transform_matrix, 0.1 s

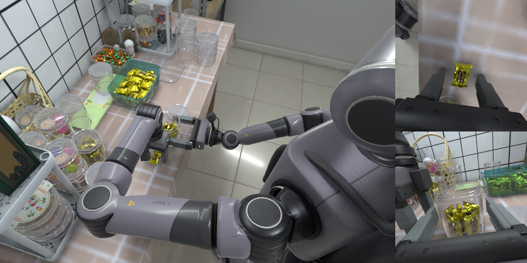R 503 217 55, 64 77 -1, 77 -64 1, 94. L 450 307 23, 0 0 -100, 70 71 0, 60. Camera -3 435 765, 51 -33 -79, -48 -88 6
right matrix: 0.000 0.770 0.638 0.503 0.009 -0.638 0.770 0.217 1.000 0.005 -0.007 0.055; gripper: 0.094
left matrix: -0.709 0.705 -0.004 0.450 0.705 0.709 0.000 0.307 0.003 -0.003 -1.000 0.023; gripper: 0.060

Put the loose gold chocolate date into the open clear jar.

right matrix: 0.002 0.770 0.638 0.518 0.010 -0.638 0.770 0.234 1.000 0.005 -0.009 0.056
left matrix: -0.710 0.705 -0.002 0.450 0.705 0.710 -0.001 0.307 0.001 -0.002 -1.000 0.015
